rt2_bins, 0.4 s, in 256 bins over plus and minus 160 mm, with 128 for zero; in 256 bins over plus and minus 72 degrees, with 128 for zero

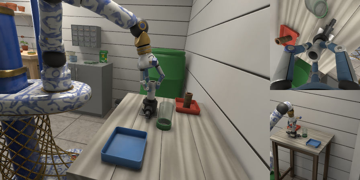R 530 -224 964, 30 -11 -95, -86 40 -32, 29, tips 0 -19 145, 20 12 145, -22 13 145. Camera 348 -800 1150, 17 93 -32, 99 -15 7

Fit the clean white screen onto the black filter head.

0 128 128 122 127 128 128 226 128 116 134 152 136 141 103 139 143
